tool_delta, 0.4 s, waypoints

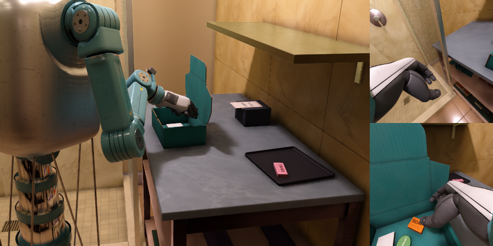R 10 421 1240, 28 72 63, 91 0 -41, 31, tips 15 15 124, 15 79 126, 6 44 74. L -359 404 1375, 36 93 -4, 2 -5 -100, 26, tips 15 -26 124, 21 -67 125, 4 -67 125. Base. Camera 526, 0 34 94, 100 -1 0

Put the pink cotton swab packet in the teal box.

R451588457507511491501t500499500i500500500m500500500 L500500500500500500501t500500500i500500500m500500500 B500500500
